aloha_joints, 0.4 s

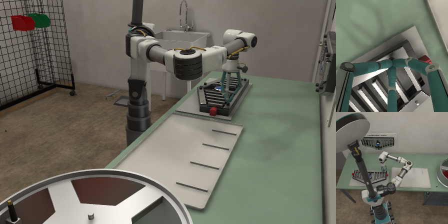R joints 94 55 -81 108 -90 97 41, 489 -198 73, 0 0 -100, -98 -22 0, 0, tips 0 -5 200, 5 3 200, -5 3 200. Torso joints 265. Base. Camera 349 -1563 611, -10 91 -41, 99 11 0
[1.638, 0.956, -1.422, 1.887, -1.566, 1.685, 0.713, 0.00, 0.000, -0.005, 0.200, 0.005, 0.003, 0.200, -0.005, 0.003, 0.200, 0.265, 0.000, 0.000, 0.000]

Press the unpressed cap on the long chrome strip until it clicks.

[1.601, 0.956, -1.436, 1.880, -1.598, 1.650, 0.703, 0.00, 0.000, 0.001, 0.197, -0.004, -0.002, 0.197, 0.003, -0.002, 0.196, 0.265, 0.000, 0.000, 0.000]
